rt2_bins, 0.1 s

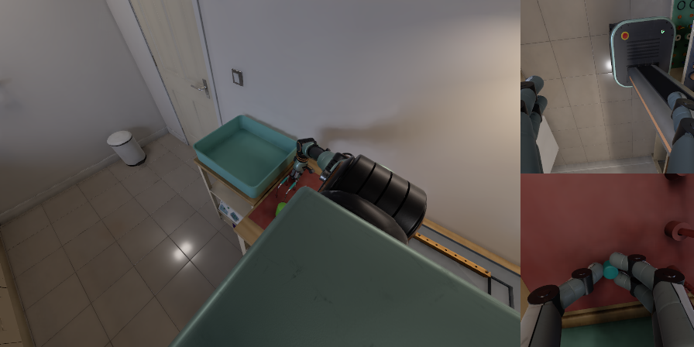R 332 -671 886, 0 0 -100, 15 99 0, 7, tips 0 -12 146, 12 11 147, -12 14 147. L 145 259 948, -5 -4 -100, -16 -99 4, 126, tips 0 75 145, 12 -74 147, -12 -74 147. Base. Head -50 51. Camera 100 -60 1682, 40 -48 -78, -77 -64 0

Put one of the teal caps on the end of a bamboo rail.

0 129 128 136 128 128 129 255 128 128 128 128 128 128 128 128 128 128 128 128 128 128 128 0 128 128 128 128 128 128 128 128 128 128 128 128 128 128
